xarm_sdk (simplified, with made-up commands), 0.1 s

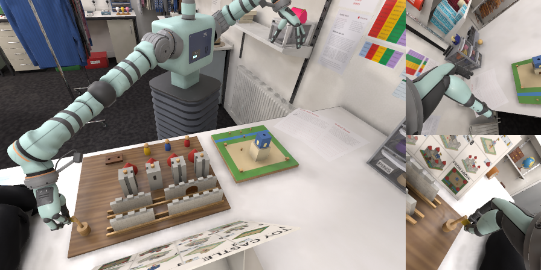R 243 -836 1044, 1 2 -100, 81 -59 0, 0, tips 13 30 105, 18 42 106, 3 41 106. L 468 -6 1354, 0 0 -100, -100 0 0, 81, tips 13 10 103, 18 -89 104, 3 -90 105. Base. Camera 666 -845 1567, -42 64 -65, 82 58 4
right.set_servo_cartesian([242.8, -836.4, 1043.7, -179.9, -1.4, 53.7])
right.set_gripper_position(0)
right.move_thumb(13.0, 29.9, 104.8)
right.move_index(18.0, 42.3, 105.5)
right.move_middle(3.1, 40.7, 105.8)
left.set_servo_cartesian([468.2, -6.2, 1354.3, -179.9, 0.1, -90.0])
left.set_gripper_position(850)
left.move_thumb(12.7, 10.3, 103.3)
left.move_index(17.8, -89.0, 104.3)
left.move_middle(3.5, -89.5, 105.2)
base.move(0.0, 0.0, 0.0)

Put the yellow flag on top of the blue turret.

right.set_servo_cartesian([249.5, -830.5, 1079.5, -179.7, -1.3, 53.7])
right.move_thumb(13.1, 37.0, 102.8)
right.move_index(17.4, 37.8, 104.5)
right.move_middle(3.4, 37.8, 104.5)
left.set_servo_cartesian([467.9, -6.0, 1354.4, -179.9, 0.1, -90.0])
base.move(0.1, -0.1, 0.0)
